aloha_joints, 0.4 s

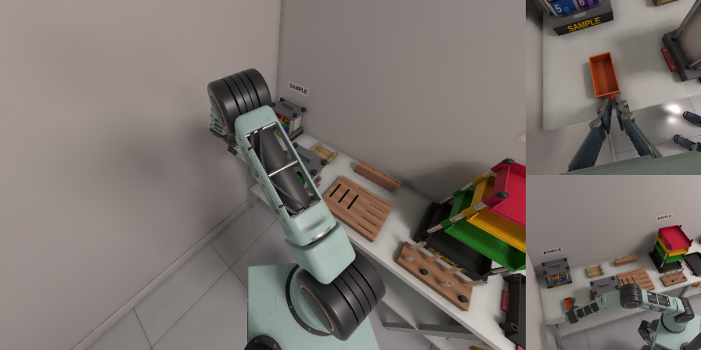R joints -31 52 -7 84 -35 41 -80, 633 153 10, 32 -36 -88, -73 -68 1, 11. Torso joints 339. Base. Camera -4 131 647, 63 -3 -78, -6 -100 0
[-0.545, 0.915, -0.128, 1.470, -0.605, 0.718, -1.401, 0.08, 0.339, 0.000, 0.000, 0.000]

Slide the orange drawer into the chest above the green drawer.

[-0.612, 0.771, -0.155, 1.680, -0.635, 0.679, -1.323, 0.00, 0.339, 0.000, 0.000, 0.000]
